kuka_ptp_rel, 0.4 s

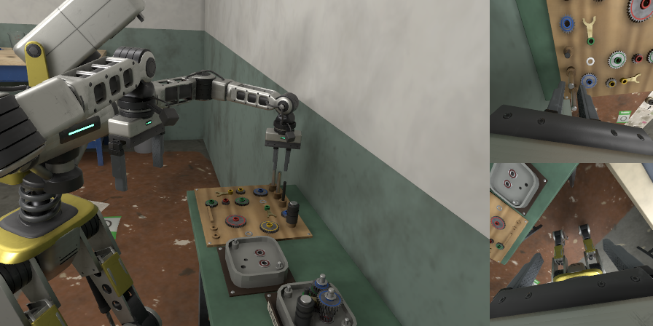R joints 115 24 -81 117 -61 96 -83, 289 -38 288, 0 0 -100, 0 -100 0, 110. L joints 95 75 -98 80 -88 87 -71, 432 501 117, 0 0 -100, -97 -25 0, 24. Torso joints 391. Base. Camera 719 -609 621, -32 86 -40, 93 37 5

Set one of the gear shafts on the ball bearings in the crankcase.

R: PTP_REL {A1 -0.29, A2 0.11, A3 -0.24, A4 0.41, A5 -0.37, A6 -0.32, A7 0.14}
L: PTP_REL {A1 -3.15, A2 -0.96, A3 -2.98, A4 -1.18, A5 0.49, A6 -6.04, A7 -0.32}
SET_torso({t1 3.1})
